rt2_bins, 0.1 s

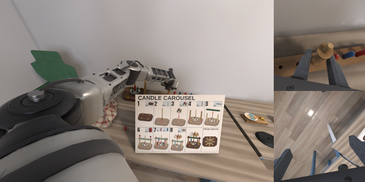R 300 -300 487, 0 0 -100, 0 100 0, 110. L 697 387 110, 60 21 -77, 33 -94 0, 30. Base. Head 50 37. Camera 95 67 558, 51 61 -60, 77 -64 0

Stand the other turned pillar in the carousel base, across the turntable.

0 128 128 128 128 128 128 0 128 128 128 128 128 128 186 128 128 128 128 128
